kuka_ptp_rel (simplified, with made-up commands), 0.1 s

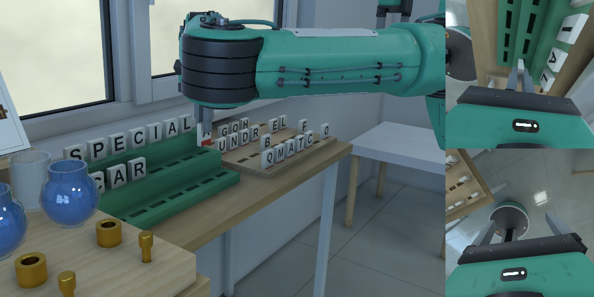R joints 116 53 -90 117 -67 101 -114, 467 -236 266, 0 0 -100, 0 -100 0, 110. L joints 91 76 -87 113 92 -93 -40, 498 429 98, 0 -1 -100, 97 23 0, 11. Torso joints 474. Base. Camera -266 1002 369, 73 -60 -32, -63 -78 2

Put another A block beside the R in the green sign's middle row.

L: PTP_REL {A1 -0.58, A2 2.21, A3 0.41, A4 -1.45, A5 -0.20, A6 0.09, A7 -3.67}
L: GRIP(0.0)
